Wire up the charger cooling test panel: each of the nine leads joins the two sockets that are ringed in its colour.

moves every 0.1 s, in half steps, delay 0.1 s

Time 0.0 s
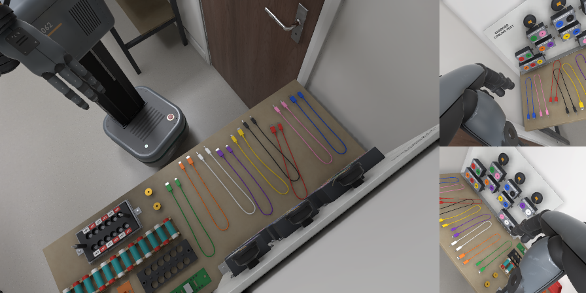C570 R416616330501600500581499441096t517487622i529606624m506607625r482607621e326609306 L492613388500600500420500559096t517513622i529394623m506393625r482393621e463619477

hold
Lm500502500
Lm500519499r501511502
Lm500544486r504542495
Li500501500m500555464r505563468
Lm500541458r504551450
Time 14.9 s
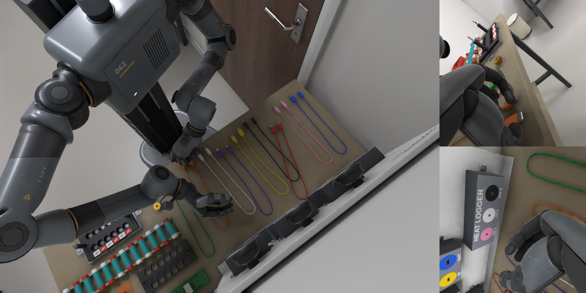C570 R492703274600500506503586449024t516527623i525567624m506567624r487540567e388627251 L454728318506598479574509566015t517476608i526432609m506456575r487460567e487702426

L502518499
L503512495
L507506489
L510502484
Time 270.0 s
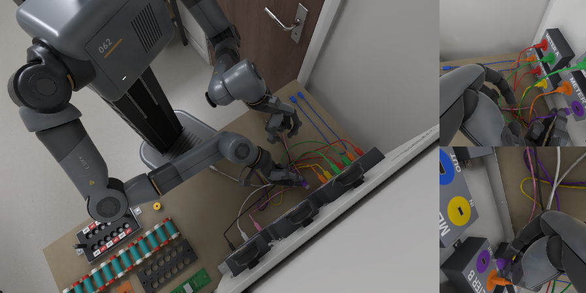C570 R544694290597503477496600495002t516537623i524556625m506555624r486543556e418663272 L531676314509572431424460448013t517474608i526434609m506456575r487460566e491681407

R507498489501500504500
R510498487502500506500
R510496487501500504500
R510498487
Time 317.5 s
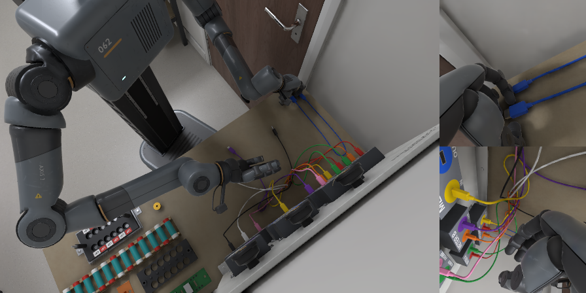C570 R525680297595481523515597518024t517526624i525567625m506567625r487540567e392648259 L551732376510599488425500434015t517475607i526432609m506456575r487460566e475683439

Lt500501501
hold
hold
hold
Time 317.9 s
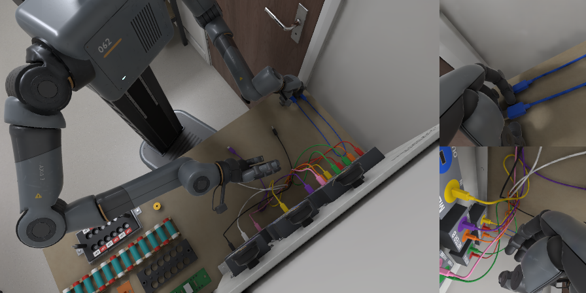C570 R525680297595481523515597518024t517526624i525567625m506567625r487540567e392648259 L552732376510599488425500434015t517475607i526432609m506456575r487460566e475684439

hold
hold
hold
hold
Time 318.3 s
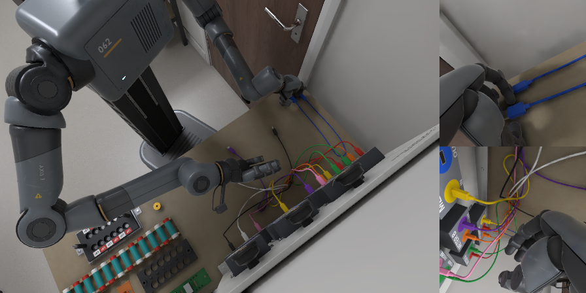C570 R525680297595481523515597518024t517526624i525567625m506567625r487540567e392648259 L552732376510599488425500434015t517475607i526432609m506456575r487460566e475684439

Lt500502501
hold
hold
hold
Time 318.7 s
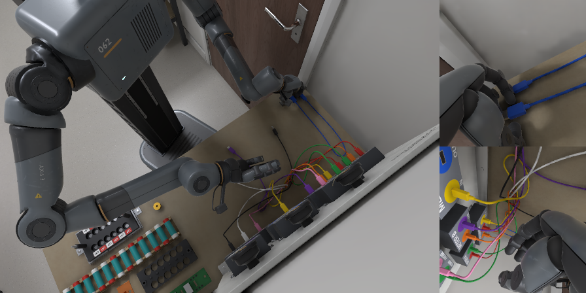C570 R525680297595481523515597518024t517526624i525567625m506567625r487540567e392648259 L552732376510599488425500434015t517475607i526432609m506456575r487460566e475684439

Li500500499
hold
hold
hold
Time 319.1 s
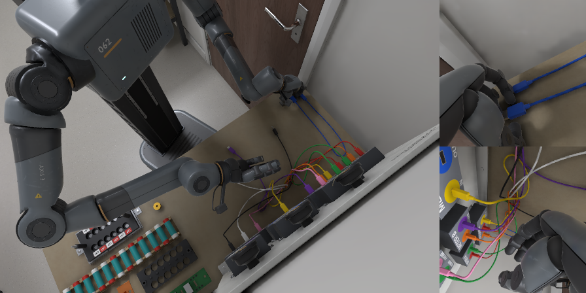C570 R525680297595481523515597518024t517526624i525567625m506567625r487540567e392648259 L552732376510599488425500434015t517475607i526432608m506456575r487460566e475684439

Li500500501
hold
hold
hold
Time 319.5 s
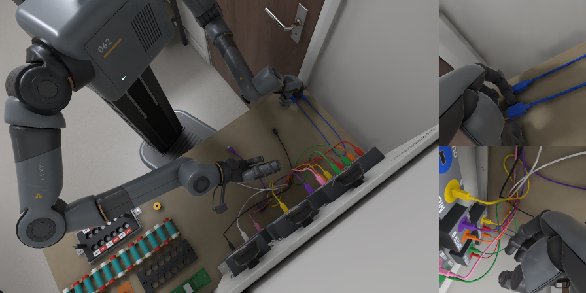C570 R525680297595481523515597518024t517526624i525567625m506567625r487540567e392648258 L552732376510599488425500434015t517475607i526432609m506456575r487460566e475684439

hold
hold
hold
Lt500502502
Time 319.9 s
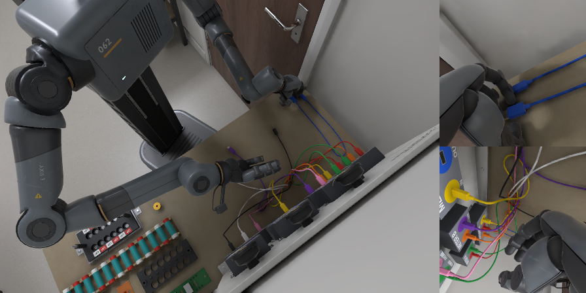C570 R525680297595481523515597518024t517526624i525567625m506567625r487540567e392648259 L552732376510599488425500434015t517476607i526432609m506456575r487460566e475684439

hold
hold
Lt500502501
hold
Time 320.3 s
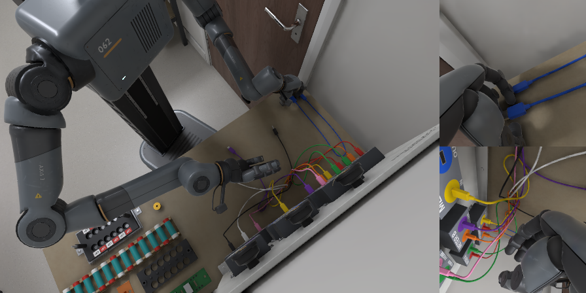C570 R525680297595481523515597518024t517526624i525567625m506567625r487540567e392648259 L552731376510599488425500434015t517475608i526432609m506456575r487460566e475684439

hold
hold
hold
hold
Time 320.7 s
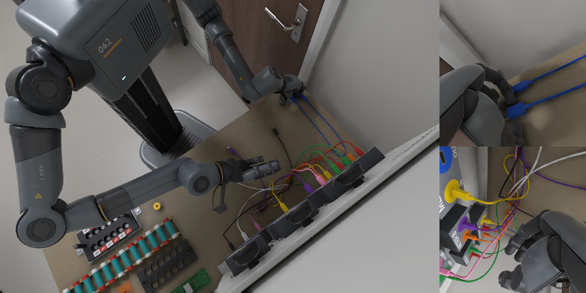C570 R525680297595481523515597518024t517526624i525567625m506567625r487540567e392648259 L552731376510599488425500434015t517475608i526432609m506456575r487460566e475684439

hold
hold
hold
hold
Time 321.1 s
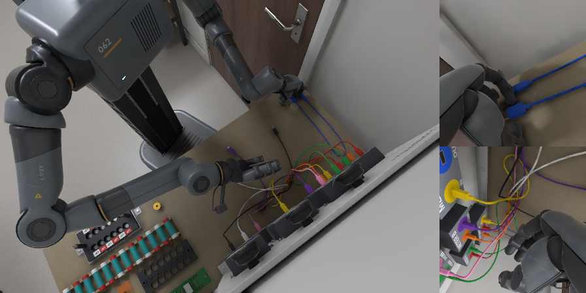C570 R525680297595481523515597518024t517526624i525567625m506567625r487540567e392648259 L552731376510599488425500434015t517475608i526432609m506456575r487460566e475684439

hold
hold
hold
hold
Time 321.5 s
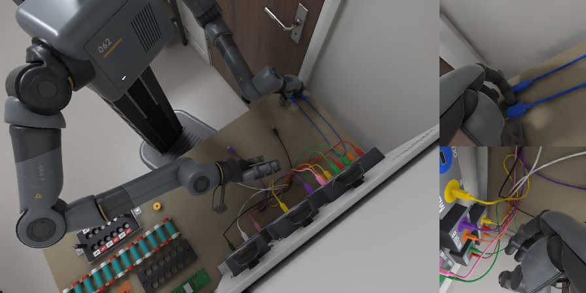C570 R525680297595481523515597518024t517526624i525567625m506567625r487540567e392648259 L552731376510599488425500434015t517475608i526432609m506456575r487460566e475684439

hold
Lt500502501
Lt500502500
hold
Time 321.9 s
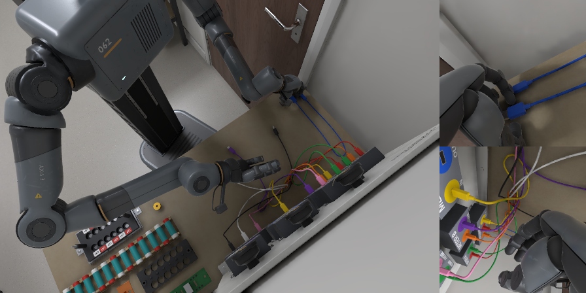C570 R525680297595481523515597518024t517526624i525567625m506567625r487540567e392648259 L552731376510599488425500434015t517475608i526432609m506456575r487460566e475684439

hold
hold
hold
hold
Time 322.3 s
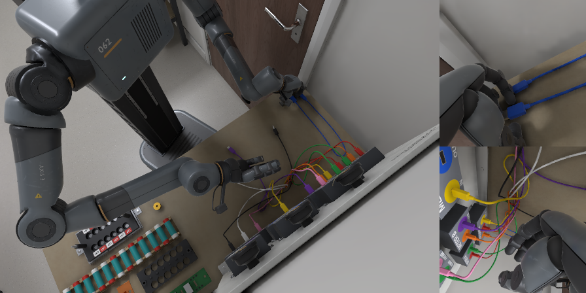C570 R525680297595481523515597518024t517526624i525567625m506567625r487540567e392648258 L552732376510599488425500434016t517476607i526432609m506456575r487460566e475684439

hold
hold
hold
Lt500501501
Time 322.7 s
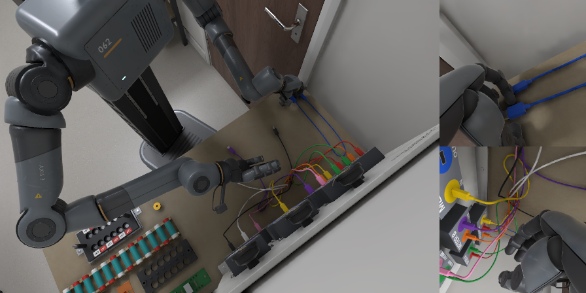C570 R525680297595481523515597518024t517526624i525567625m506567625r487540567e392648258 L552732376510599488425500433016t517476607i526432609m506456575r487460566e475684439

Li500500499
hold
hold
Li500500501
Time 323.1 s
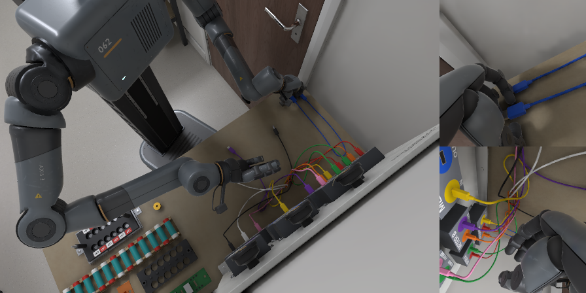C570 R525680297595481523515597518024t517526624i525567625m506567625r487540567e392648258 L552732376510599488425500434015t517476607i526432608m506456575r487460566e475684439

Li500500501
hold
hold
hold
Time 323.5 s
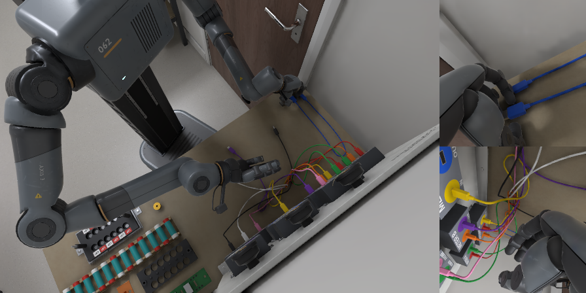C570 R525680297595481523515597518024t517526624i525567625m506567625r487540567e392648258 L552732376510599488425500434015t517476607i526432609m506456575r487460566e475684439

Lt500501500
hold
hold
hold
